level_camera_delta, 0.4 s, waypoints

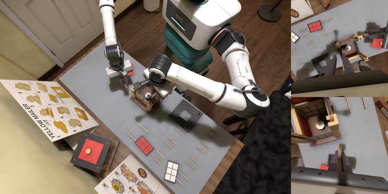R -133 823 374, 8 98 -17, -91 1 -40, 13. L 39 682 258, -1 100 1, -59 -1 81, 24. Base. Camera 894, -1 94 34, 100 1 0

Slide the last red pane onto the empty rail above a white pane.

R512424497503545501494 L469508409502558504500 B500500500
